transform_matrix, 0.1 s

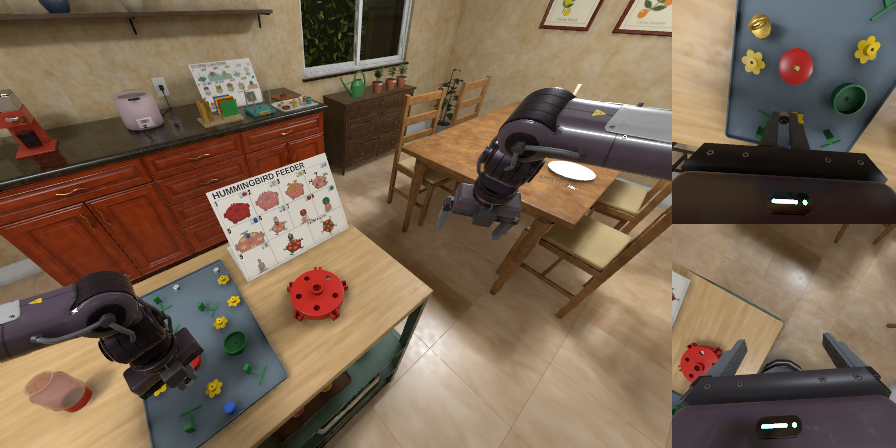R 548 -340 284, 27 -11 -96, -38 -92 0, 110. L 345 299 76, 0 0 -100, 71 -70 0, 14. Base. Camera 138 -5 679, 75 -5 -66, -7 -100 0
right matrix: 0.882 -0.385 0.272 0.548 -0.369 -0.923 -0.109 -0.340 0.293 -0.005 -0.956 0.284; gripper: 0.110
left matrix: 0.700 0.715 0.003 0.345 0.715 -0.700 -0.002 0.299 0.001 0.003 -1.000 0.076; gripper: 0.014
base: 0.000 0.000 0.000

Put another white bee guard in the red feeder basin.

right matrix: 0.882 -0.385 0.272 0.549 -0.369 -0.923 -0.108 -0.340 0.292 -0.005 -0.956 0.284
left matrix: 0.700 0.714 0.001 0.374 0.714 -0.700 -0.002 0.255 0.000 0.002 -1.000 0.087; gripper: 0.012
